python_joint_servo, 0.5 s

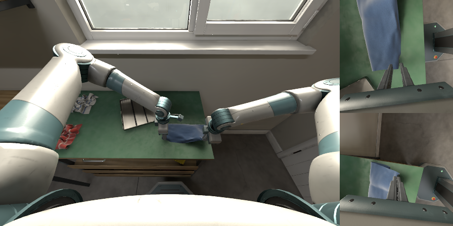R joints 84 45 -117 137 -126 74 10, 423 -208 64, 14 0 -99, -99 1 -15, 1. L joints 93 15 -123 117 77 -60 15, 452 31 57, 0 0 -100, -100 0 0, 26. Torso joints 771. Base. Head 0 52. Camera 131 -1 689, 61 0 -79, 0 -100 0
right.servo_j([1.467, 0.791, -2.046, 2.386, -2.191, 1.288, 0.169])
right.gripper.move(0.001)
left.servo_j([1.620, 0.255, -2.140, 2.039, 1.343, -1.052, 0.259])
left.gripper.move(0.026)
torso.move(0.771)
base.move(0.000, 0.000, 0.000)
head.move(0.001, 0.908)

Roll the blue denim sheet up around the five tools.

right.servo_j([1.467, 0.791, -2.046, 2.386, -2.192, 1.288, 0.170])
right.gripper.move(0.000)
left.servo_j([1.573, 0.127, -2.107, 1.985, 1.329, -1.082, 0.347])
left.gripper.move(0.023)
head.move(0.004, 0.907)
